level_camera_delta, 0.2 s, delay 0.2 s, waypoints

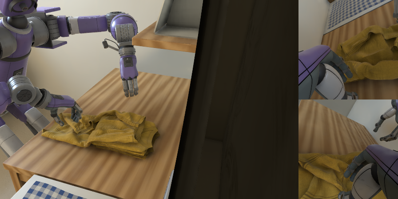R -286 518 755, 8 99 13, 74 -15 65, 30, tips 15 25 124, 21 69 125, 4 69 125, -12 70 121. L -70 449 872, 7 98 16, -16 -15 98, 30, tips 15 -24 124, 21 -69 126, 4 -69 126, -12 -70 122. Base. Camera 592, 2 49 87, 100 -3 0

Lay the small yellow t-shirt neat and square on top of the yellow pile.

R505500508500500500501t500499500m500500500 L500500500500500501499t500500500i500500500m500500500r500501500 B500500500
